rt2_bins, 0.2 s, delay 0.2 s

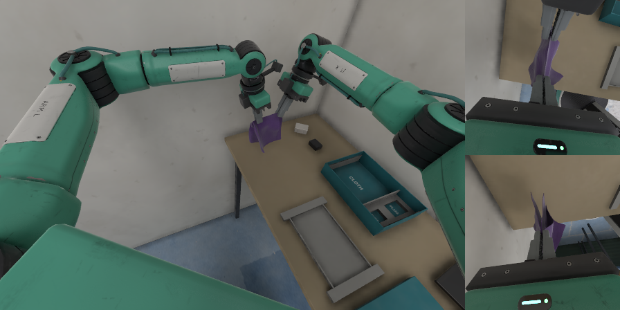R 725 33 992, -24 28 -93, -77 -64 1, 3. L 668 98 992, 16 -18 -97, -76 -64 0, 2. Base. Head 17 48. Camera 133 24 1404, 64 20 -75, 29 -96 0

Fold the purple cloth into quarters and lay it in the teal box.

0 127 129 128 128 128 128 247 128 128 128 128 128 128 248 128 128 128 128 128
